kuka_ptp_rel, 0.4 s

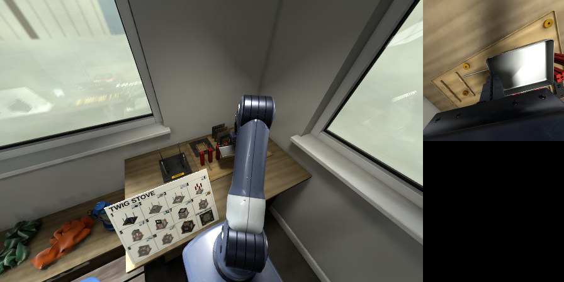R joints 34 51 70 0 58 -23, 507 -299 169, 1 -1 -100, 19 98 -1, 2. Torso joints 583. Base. Camera 16 117 813, 66 -31 -69, -43 -90 0

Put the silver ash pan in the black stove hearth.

PTP_REL {A1 -8.03, A2 -4.06, A3 4.04, A4 0.00, A5 0.22, A6 22.91}
GRIP(0.0)
